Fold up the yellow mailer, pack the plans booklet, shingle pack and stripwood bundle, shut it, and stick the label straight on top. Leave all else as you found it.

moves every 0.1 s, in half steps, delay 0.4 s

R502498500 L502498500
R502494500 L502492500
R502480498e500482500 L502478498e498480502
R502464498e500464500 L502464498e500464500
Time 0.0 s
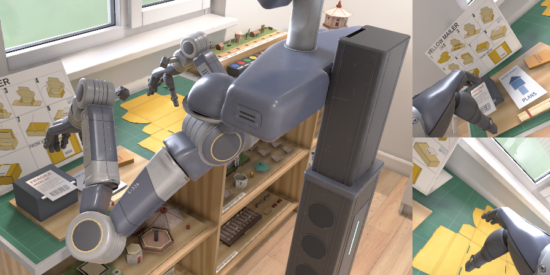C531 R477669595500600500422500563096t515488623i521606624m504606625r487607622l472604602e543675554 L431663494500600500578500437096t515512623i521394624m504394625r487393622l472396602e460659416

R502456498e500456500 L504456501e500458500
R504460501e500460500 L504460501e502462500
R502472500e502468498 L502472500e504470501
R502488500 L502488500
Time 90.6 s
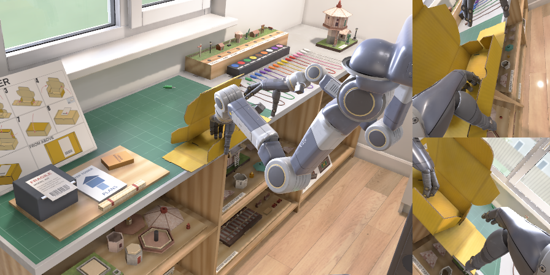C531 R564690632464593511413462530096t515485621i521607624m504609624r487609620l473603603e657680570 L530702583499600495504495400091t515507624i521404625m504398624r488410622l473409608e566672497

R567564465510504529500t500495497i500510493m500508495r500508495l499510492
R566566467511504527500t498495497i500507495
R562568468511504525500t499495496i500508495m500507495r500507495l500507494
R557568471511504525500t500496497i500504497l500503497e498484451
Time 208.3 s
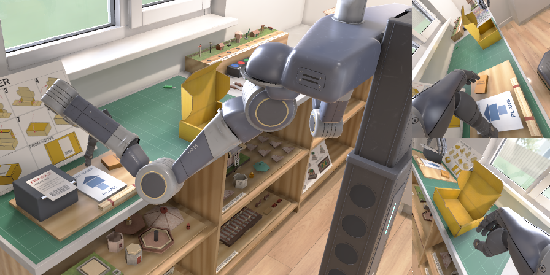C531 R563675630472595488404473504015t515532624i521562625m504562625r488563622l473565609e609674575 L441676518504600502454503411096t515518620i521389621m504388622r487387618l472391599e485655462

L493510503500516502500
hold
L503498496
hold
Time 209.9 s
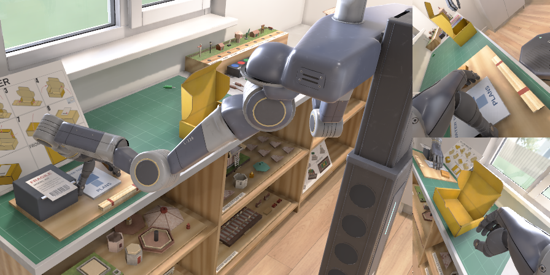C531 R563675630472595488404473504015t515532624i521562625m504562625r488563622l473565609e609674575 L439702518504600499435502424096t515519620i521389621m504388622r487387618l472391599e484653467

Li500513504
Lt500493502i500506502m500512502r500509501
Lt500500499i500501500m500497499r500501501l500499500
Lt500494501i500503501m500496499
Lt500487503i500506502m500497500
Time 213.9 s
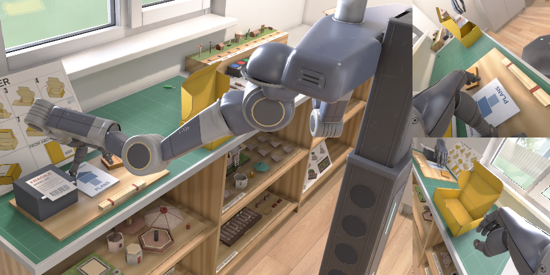C531 R563675630472595488404473504015t515532624i521562625m504562625r488563622l473565609e609674575 L432694523505600499434502425096t515518620i521392623m504388622r487387619l472390598e477643473

L502510498
hold
Lt500498501i500499499m500502501r500503502l500505503
L502500498t500490505i500506502m500510504r500511503l500508505
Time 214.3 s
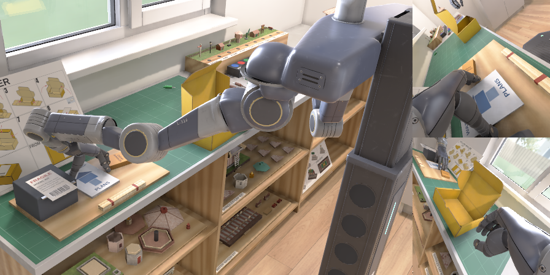C531 R563675630472595488404473504015t515532624i521562625m504562625r488563622l473565609e609674575 L431702523504600499433502426096t515518620i521392623m504388622r487387619l472390598e476641476

Lt500489505i500506502m500511504r500513503
Lt500489504i501500500m500512503r500510501l500507504
Lt500496501i501500500m500499500r500502500l500502502
Lt500491502i500504501m500499499
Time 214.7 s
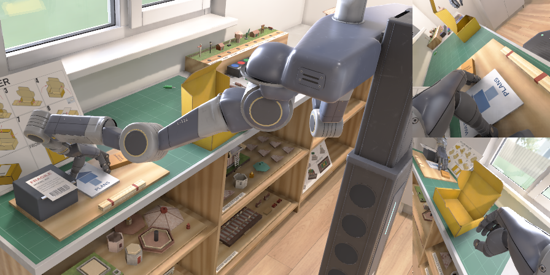C531 R563675630472595488404473504015t515532624i521562625m504562625r488563622l473565609e609674575 L431702524504600499433502426096t515517621i521395624m504389623r487391620l472394601e476641476

Lt500486504i499508503m500500499
Lt500484504i499509502m500502500
Lt500483504i499510502m500505502r500503501l500499500
Lt500482504i499513502m500506502l500501501
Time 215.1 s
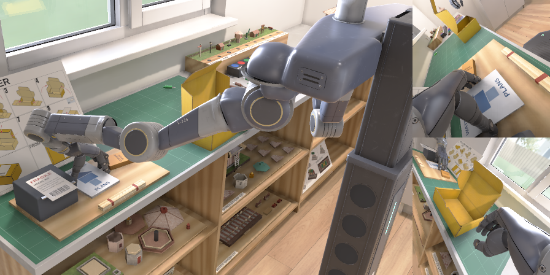C531 R563675630472595488404473504015t515532624i521562625m504562625r488563622l473565609e609674575 L431702524504600500433502426096t515515622i521396625m504392624r487399621l472400605e476641476

hold
hold
R482510498491490504500 L503478496
R462522496482478508500 L504450499
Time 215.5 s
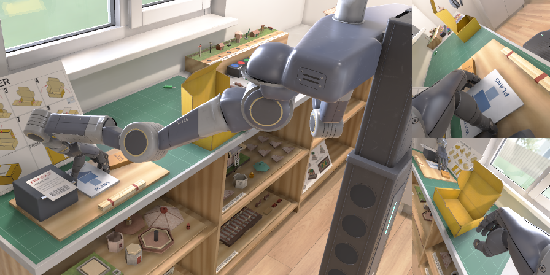C531 R563675630472595488404473504015t515532624i521562625m504562625r488563622l473565609e609674575 L431702524503600499433502426096t515513623i521396625m504393624r487399622l472400605e476641476

R456526497480474510500 L511428504
R458526497481476510500 L525422509500498500500
R461532492484478509500 L540426514500492500500
R464540486487482505500 L551438519500484500500e520534482
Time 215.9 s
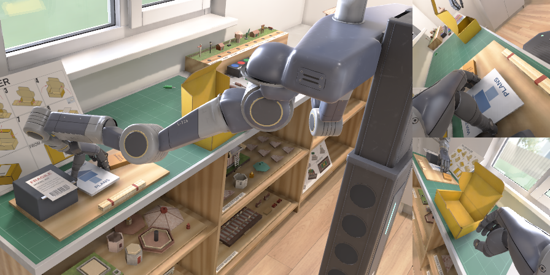C531 R559677629471593479405470498015t515532624i521562625m504562625r488563622l473565609e608673578 L431697524504600499433502426096t515513623i521397624m504397625r487399622l472403606e477642475

R478540487493492503500 L560460525502476498500
R491534492500498502500 L570478529504468499500
R499526496 L574486528504464501500
R502518498 L574488528504464501500
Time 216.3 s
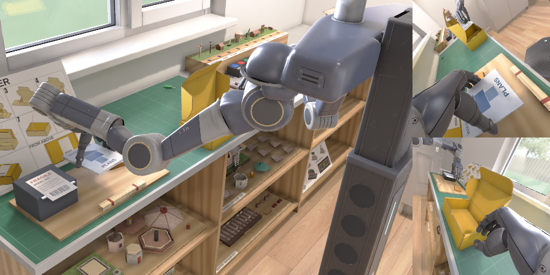C531 R550685627471588461408463487015t515532624i521562625m504562625r488563622l473565609e605671583 L439681527503600499438501421096t515513623i521397624m504397625r487399622l472403606e480648471

R502516498 L572490529504464501500
Ri499498500 L571492531502464498500
L571492533502466498500
Ri498496500 L569492533504466501500
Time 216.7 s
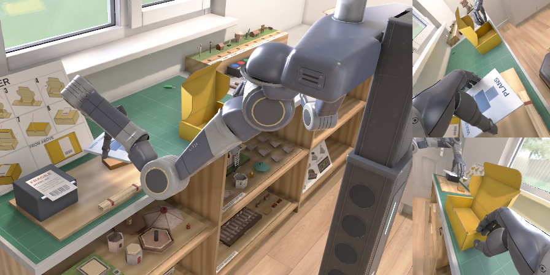C531 R549689626470587461409462486016t515532624i522564625m504562625r488563622l473565609e605671582 L454678534502600503461504408096t515513623i521397624m504397625r487399622l472403606e492662468

L571492531504464501500t500483504i500513503m500501501
Ri498496500 L571492531502464500500
L569492531502464500500
Ri499495499 L569494533504464501500
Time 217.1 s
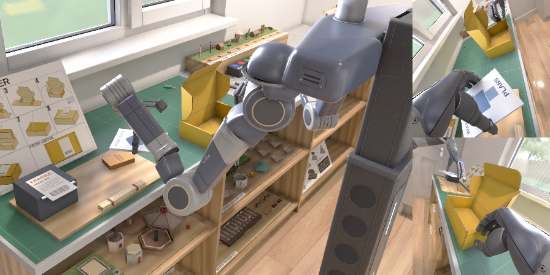C531 R549689626469587461409461486016t515532624i522564626m504562625r488563622l473565609e605671582 L472676542501600506490506401096t515513623i521397624m504397625r487399622l472403606e505671468

L568496537506466501500
L566496538506466501500
Ri499495499 L564496538504464501500
L562498537505464503500
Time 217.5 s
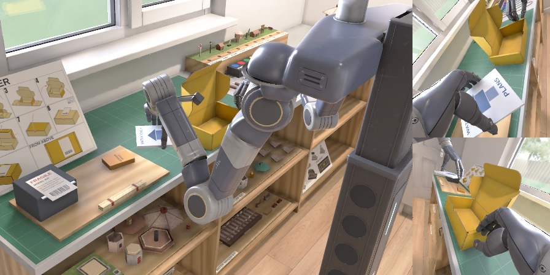C531 R549689626469586461409461486016t515532624i521563626m504562625r488563622l473565609e605671582 L485674548498600508515509402096t515513623i521397625m504397626r487399622l472403606e517676469

L561500539505464503500
Ri498494498 L561500541505464503500
L562500546507466504500
L563500552507466504500t499484504i500514503r501502500e478486557
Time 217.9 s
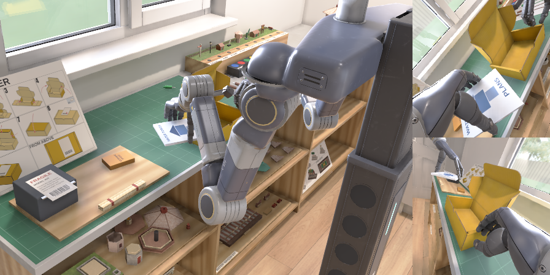C531 R549689626469586461409461486016t515532624i521563626m504562625r488563622l473565609e605671582 L499674557494599511541513410096t515513623i521397625m504397626r487399622l472403606e524678470

L562498566509470506500
L559498580512476511500
Ri499494499 L554500585514484511500
L549500588514490511500
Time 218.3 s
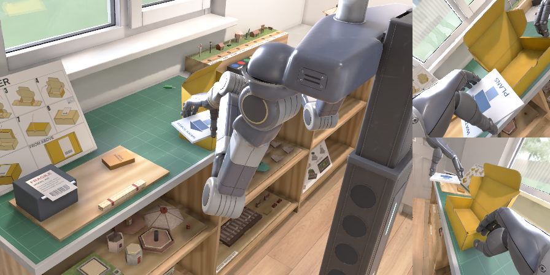C531 R548689626469586461409461486015t515532624i521563625m504562625r488563622l473565609e605671582 L513674567488598514562518424096t515513623i521397625m504397626r487399622l472403606e522676479

L547500589512492513500t502484504r500503501
L541500586512492513500
L519504574512494511500
Ri499493498 L494506558511498508500r500501500
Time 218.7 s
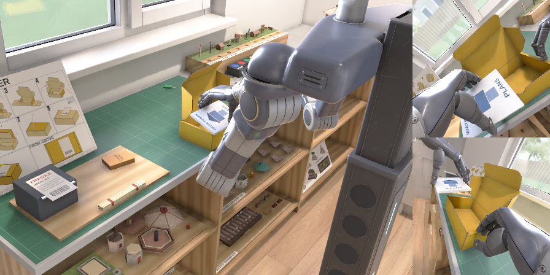C531 R549689626469586461409461486016t515532624i521563626m504562625r488563622l473565609e605671582 L525674586477595521570531436096t514513622i521397625m504397626r488399621l472403606e521670497

L468508546509502508500
L455510538509502508500e481490504
L467508520505502505500
Ri499493498
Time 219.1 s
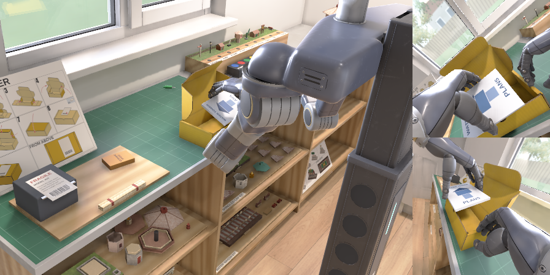C531 R549689626469586461409461486016t515532624i521563626m504562625r488563622l473565609e605671582 L529674603467591527570542442096t516514623i521397625m504397626r488400622l472403606e525663509

R500516498 L498500498
hold
hold
L500500500
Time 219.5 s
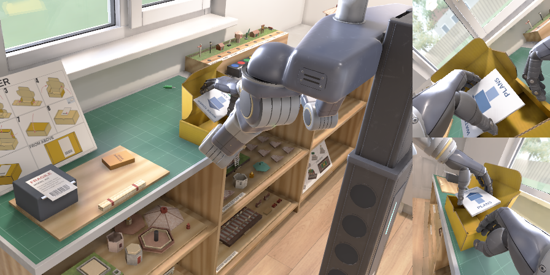C531 R548689626469586461409461486015t515532624i521562625m504562625r488563622l473565609e605671582 L523676608464588530567547442096t516514623i521397625m504397626r488399622l472403606e522662510

L500512500
Ri499493499 L500532502
L499548504497500495500
L497550504490500488500
L498548502485500483500
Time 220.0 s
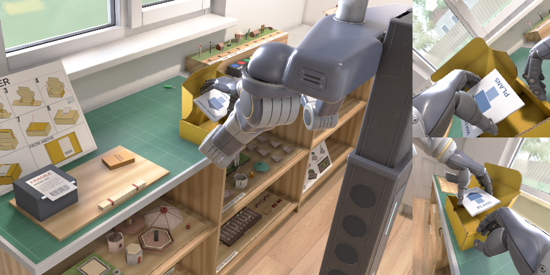C531 R548689626469586461409461486015t515532624i521562625m504562625r488563622l473565609e605671582 L523677608464588531567547442096t516514623i521397625m504397626r488399622l472403606e522662509

Ri499492498 L498544500485500483500
L498540500487500485500
L500536500490500490500i499515503r499502500
L502534500493500492500
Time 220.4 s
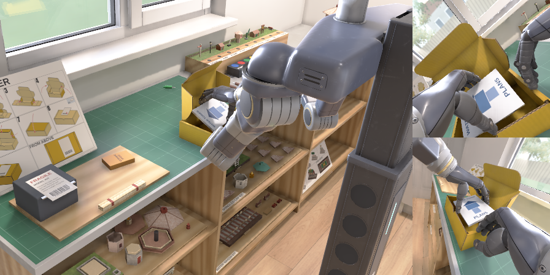C531 R549689626469586461409461486015t515532624i521562626m504562625r488563622l473565609e605671582 L523688609472593525570538440096t516514623i521397625m504397626r488399622l472403606e523663509

L502532498495500495500
Ri499492497 L500526498497500495500t500493502i500508502m501500500r500501500l500499500
L500516498t500501500i500501500m500499500r501500500l500499500
Lt500502499i500499500m500498500r501499500
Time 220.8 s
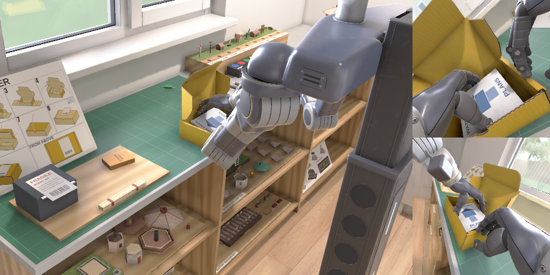C531 R548689626469586461409461486015t515532624i521562626m504562625r488563622l473565609e605671582 L523696609480596517573527437096t515513623i521397625m504397626r487399621l472403606e524662510

Lt500504498i500498500m500497499r500497500l500498499
Lm500497499
hold
Lt499506497
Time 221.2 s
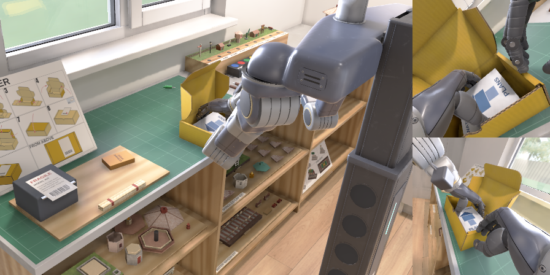C531 R548689626469586461409461486015t515532624i521562625m504562625r488563622l473565609e605671582 L523699609481597516574525437096t516512623i521394624m504396626r488398621l472403606e524662510

Ri498493498 Lt498507497m500497499
hold
L501492496498496500500i500502501m500498500r500501500l500499500
L501474496498488500500t493506497m500498500
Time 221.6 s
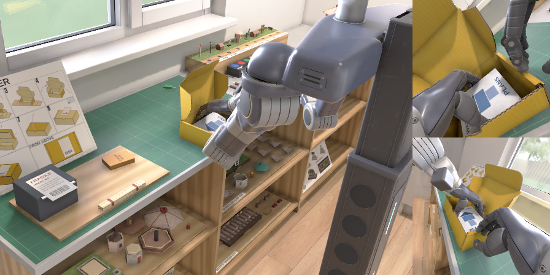C531 R548689627469586461409461486015t515532624i521562625m504562625r488563622l473565609e605671582 L523699609481597516574525437096t517512623i521393624m504395626r487395621l472402606e524662510

L500460498498486498500t498497502m499500500l500496498
Ri499493499 L502460498t500491503i500503501m500502500
L503464496498498498500t502483504i500506502m500503500r500504500l499500500
Ri499493499 L503466495496500497500t501482503i500507502m500504500l500502501
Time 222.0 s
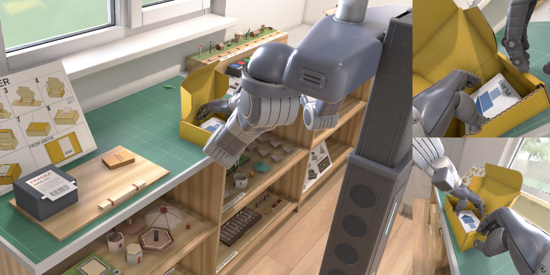C531 R548689627469586461409461486015t515532624i520561625m504562625r488563622l473565609e605671582 L523697609480597515577525441096t515512622i521395625m504395626r487396621l472401605e525661511

L506466491497500495500t501490502i500504501m500502500
Ri500493498 L511468486497500495500t500505499i500501499m500504500r500506500l500501501
L513466478497500495500t500502498i500507499m500511500r500506500l500507503
L511462466495500495500t500509499i500498500m500501500r500502500l500503501
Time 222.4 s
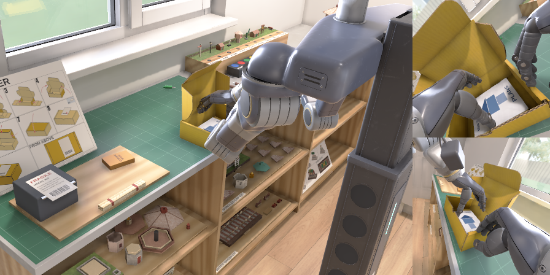C531 R548689626469586461409461486015t515532624i520562626m504562625r488563622l473565609e605671582 L524689608482597513579523443084t515499626i521401626m504398626r487399621l472400605e525659514

L506464442495500495500t500507498i500500499m500501499r500504500l500502501e484514478
L499470416497500495500t500501499i500501499m500504500r500504500l500500501e480528459
L488478403497502495500t500495499i500507499m500505500
L472484400495502495500t500498499i500503499m500505500
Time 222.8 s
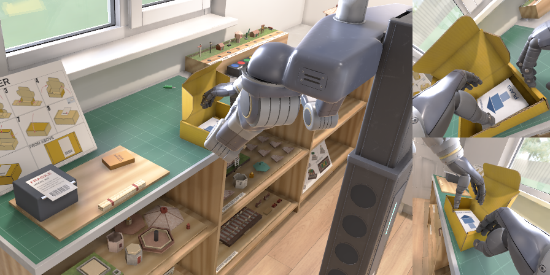C531 R548689627469586461409461486015t515532624i521562625m504562625r488563622l473565609e605671582 L526681603485598511580518443078t515499626i521406626m504405626r487405621l473407608e525660513

L457490403495504495500t500497500i500502500
L444496408495506495500t500497500i500502500m500502500
L431500418493508494500t500490501i500506501m500503500
Ri498494498 L423502429493508496500t500498500i500502500m500501500
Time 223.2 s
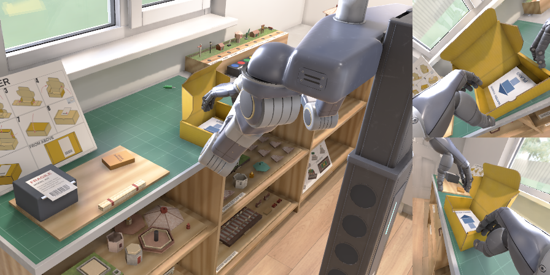C531 R548689627469586461409461486015t515532624i521562625m504562625r488563622l473565609e605671582 L524676583489599509580514441076t515499625i521409625m504408625r487409621l472408608e521667501

L415506439495508497500t500501500i500499500m500499500l500502501
L407508454496510497500
L401508467496510497500i500498500m500499500
L397508476496510497500l500499500e478498479
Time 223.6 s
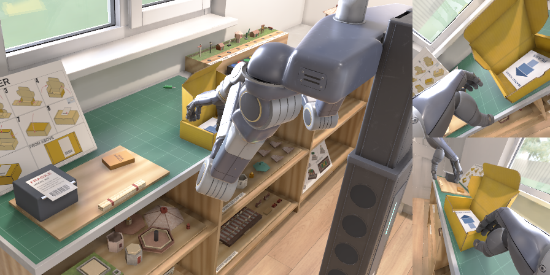C531 R548689627469586461409461486015t515532624i521562625m504562625r488563622l473565609e605671582 L510675564494600505577508436066t515493625i521413626m504411625r487409621l472408608e520674484

L395510482496510497500l500498499
L395510484498510500500
Ri500494499 L397510485498512500500
L397510485498510498500
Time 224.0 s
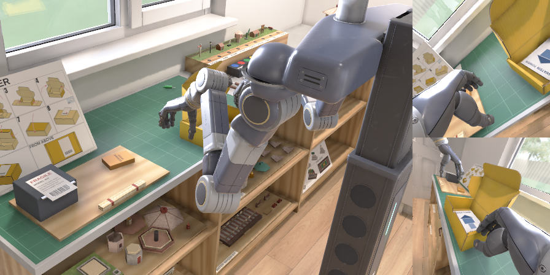C531 R548689626469586461409461486015t515532624i520562625m504562625r488563622l473565609e605671582 L485677555497600502571504430072t515497625i521410626m504409625r487409621l472408608e518676476

L397508487498510498500
Ri499494499 L397508485498510500500
L421506488498508500500
L464504495
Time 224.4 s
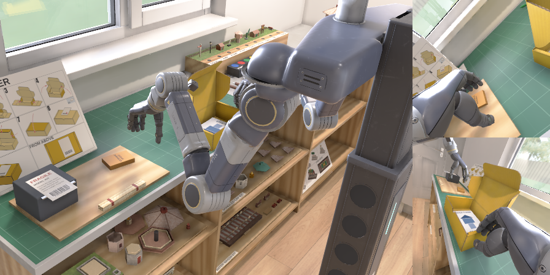C531 R548689626469587461409461486015t515532624i521562625m504562625r488563622l473565609e605671582 L464679552499600501566501425072t515497625i521410626m504409625r487409621l473411609e511673475

hold
Ri499495499
Ri499495499
hold
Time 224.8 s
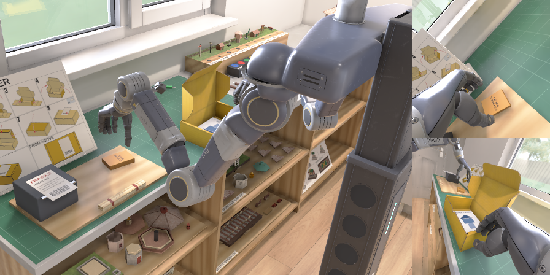C531 R548689626469587461409461486015t515532624i521561625m504562625r488563622l473565609e605671582 L448681549500600500561500421072t515497625i521410626m504409625r487409621l473411609e503669476

hold
L502500502
hold
Ri499495498 L500500502
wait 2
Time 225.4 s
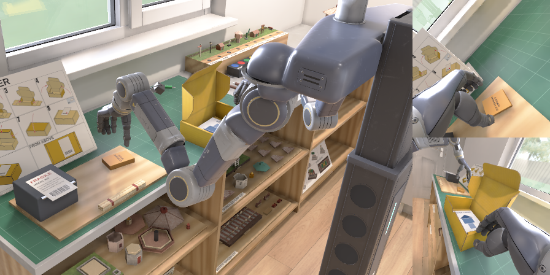C531 R548689626469587461409461486015t515532624i521561626m504562625r488563622l473565609e605671582 L448681550500600500561500421072t515497625i521410626m504409625r487409621l473411609e503669476

Ri499495499 L501532504
L501562506500498500500
L501572504
L500566502
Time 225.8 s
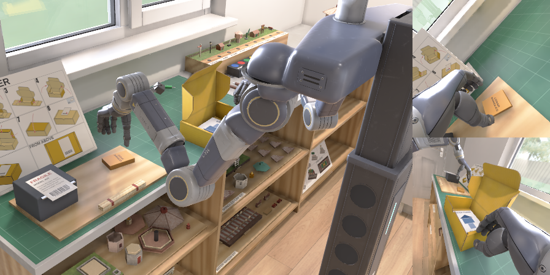C531 R548689626469587461409461486015t515532624i521562625m504562625r488563622l473565609e605671582 L448681550500600500561500421072t515497625i521410626m504409625r487409621l473411609e503669476

Ri499495499 L500556500
L500542498
L500522498
hold
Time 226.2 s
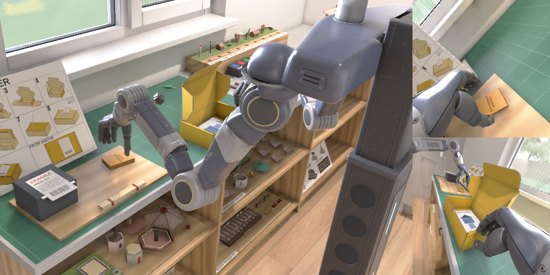C531 R548689626469587461409461486015t515532624i521562625m504562625r488563622l473565609e605671582 L448693551500600500562500422072t515497625i521410626m504409625r487409621l473411609e509672474

hold
Lt500498500i500503500m500504500r500505500l499502500
Lt500490500i500511500m500512500r500513500l499510500
Li500511500m500512500r500513500
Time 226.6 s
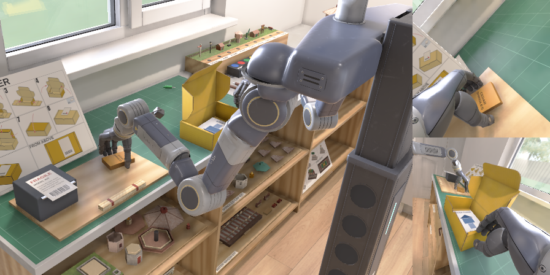C531 R548689626469587461409461486015t515532624i521562625m504562625r488563622l473565609e605671582 L448701551500600500562500422072t515497625i521410626m504409625r487409621l473411609e511673473

Lt500490500i500511500m500512500r500512500
Lt500491500i500512500m500512500r500511500l500508499
Lt500499500i500501500m500499500r500500501l500502500
Lt500493499i500500499m500498499r501500500
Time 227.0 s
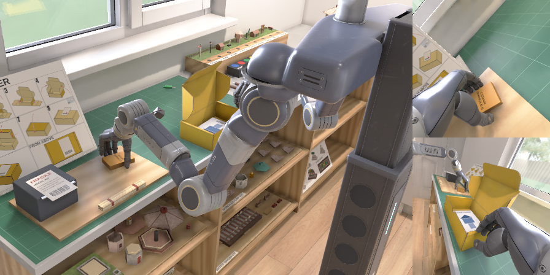C531 R548689626469587461409461486015t515532624i521562625m504562625r488563622l473565609e605671582 L448701551500600500562500422056t515489625i521418626m504419625r487419621l473420610e511673473

Ri499496499 Lt500486498i500501499m500498499r501500500
Li500504499m500502499r500502499
Lt499487498i500509499m500506499r500502499l500503500
Lm500507499
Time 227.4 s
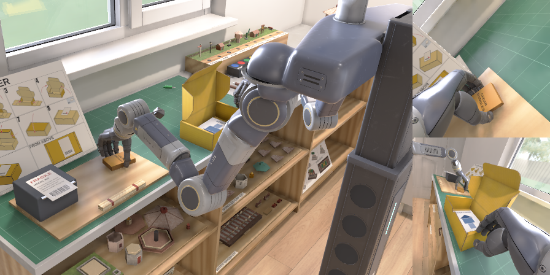C531 R548689626469587461409461486015t515532624i521562625m504562625r488563622l473565609e605671582 L448701551500600500562500422052t516489625i521422626m504422625r487423622l472424609e511673473

hold
Lt499487499m500505500
Lr500501500
hold
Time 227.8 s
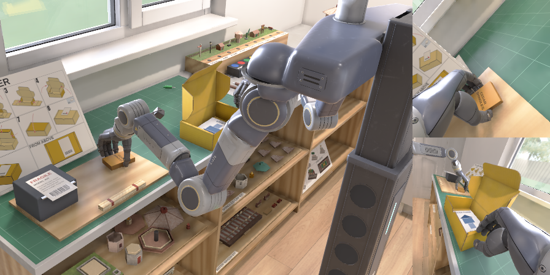C531 R548689626469587461409461486015t515532624i521562625m504562625r488563622l473565609e605671582 L448701551500600500562500422050t516487624i521422625m504422625r488423621l472426609e511673473

L500496500
L500472502
Ri500496500 L504444503
L515428507
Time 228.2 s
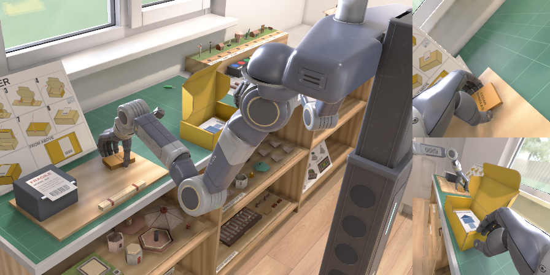C531 R548689626469587461409461486015t515532624i521562625m504562625r488563622l473565609e605671582 L448701551500600500562500422050t515487624i521423625m504423626r488423621l472426609e511673473

L524422511e475484511
L540430513500498500500e484490509
Ri499495499 L559446512502494500500
L583468513502490500500
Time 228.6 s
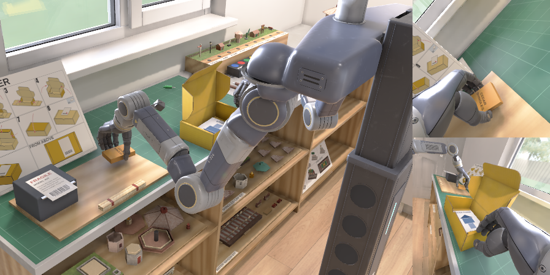C531 R548689626469587461409461486015t515532624i521562626m504562625r488563622l473565609e605671582 L449690551500600500562500422050t515487624i521423625m504423626r488422621l472426609e508672475

Ri498495498 L600488513502486502500
L606496512502486502500
L605498514502486502500t501486499
L604500520502486502500
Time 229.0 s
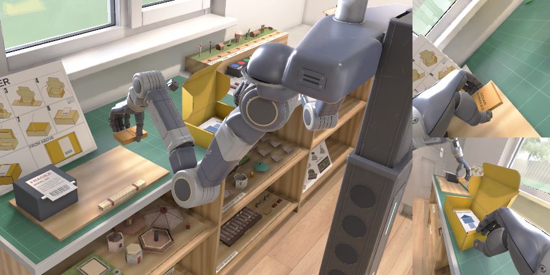C531 R548689627469587461409461486015t515532624i522562626m504562625r488563622l473565609e605671582 L462678554499600501566502425050t515487624i521423625m504423626r488422621l472426609e508672477

L603500528504488503500
L598500541504488503500
L594500550502490502500
L589500562502492502500
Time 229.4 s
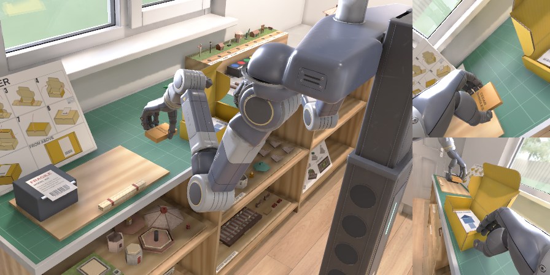C531 R548689626469587461409461486015t515532624i521562625m504562625r488563622l473565609e605671582 L486678558496600503574505432050t515487625i521423625m504423626r488422621l472426609e517675477

L584500569504492503500
L574502575504494503500
L567504581502496502500e502464576
L559506588e508458579
